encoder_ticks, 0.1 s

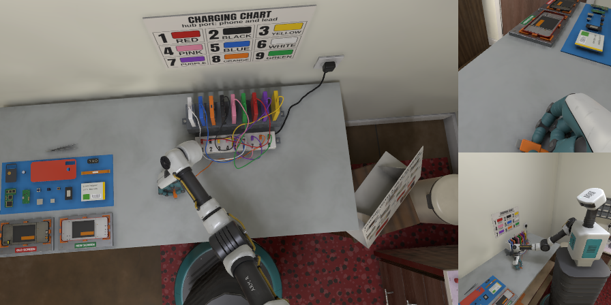R joints 37 6 50 45 -94 -52, 478 -155 818, -46 16 -87, 50 86 -10, 2, tips 18 34 106, 19 58 108, 6 45 66, -10 42 59, -22 41 53. Torso joints 430. Base. Camera 295 -275 2091, 14 -10 -99, -64 -77 -1
2470,2113,2611,2556,980,1451,2,18,34,106,19,58,108,6,45,66,-10,42,59,-22,41,53,430,0,0,2048

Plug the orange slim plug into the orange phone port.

2469,2118,2610,2573,980,1445,1,18,33,106,18,59,108,6,45,67,-11,42,59,-21,40,53,430,0,0,2048
